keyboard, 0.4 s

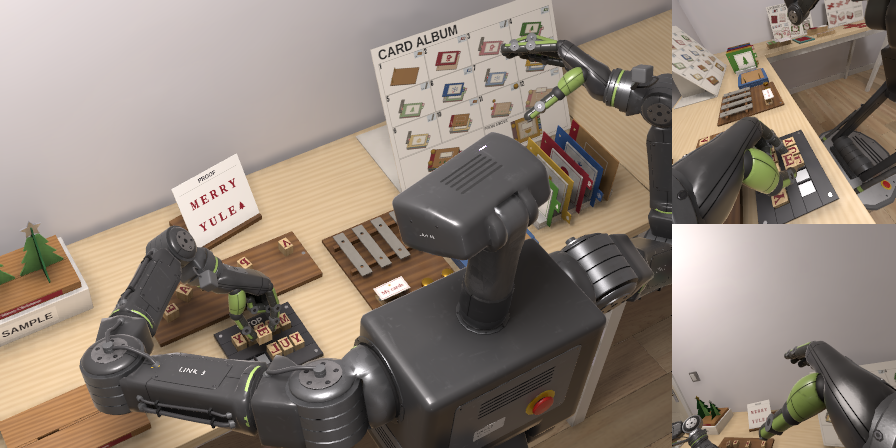R 307 1102 1285, -91 40 -9, -26 -40 88, 96, tips 15 -12 123, 21 106 124, 4 106 125, -13 107 122, -28 104 102. L -101 1500 1092, 23 90 -38, -87 1 -50, 10, tips 15 -29 124, 15 -64 125, 7 -45 63, -10 -43 56, -22 -42 51. Base. Camera 2373, 1 75 67, 100 -2 0

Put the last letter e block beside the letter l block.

L> d2 s17 e26 x10
